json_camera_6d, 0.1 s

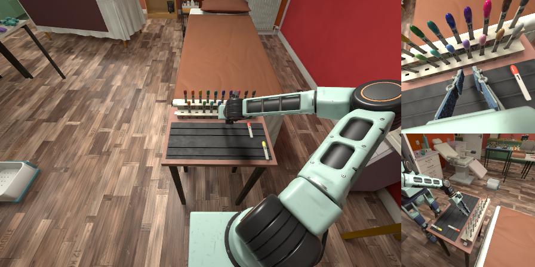R 128 -93 875, 1 -1 100, 100 1 -1, 27. Base. Camera 713, 0 -61 -80
{"arm": {"position": [0.128, -0.093, 0.875], "rotation": [0.010, -1.000, -0.015, 1.000, 0.010, -0.005], "gripper": 0.027}, "base": [0.000, 0.000, 0.000]}

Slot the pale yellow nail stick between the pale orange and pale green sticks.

{"arm": {"position": [0.155, -0.074, 0.860], "rotation": [0.017, -0.987, 0.159, 1.000, 0.015, -0.013], "gripper": 0.027}, "base": [0.000, 0.000, 0.000]}
